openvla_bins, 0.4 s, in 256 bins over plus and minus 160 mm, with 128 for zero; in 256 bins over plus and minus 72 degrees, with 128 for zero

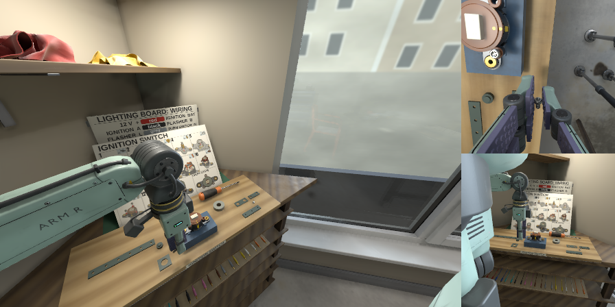R -131 232 393, 0 88 47, 63 37 -68, 9. Base. Camera 483, 0 -88 -47

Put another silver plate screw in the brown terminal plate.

150 84 167 128 131 130 17 128 128 128
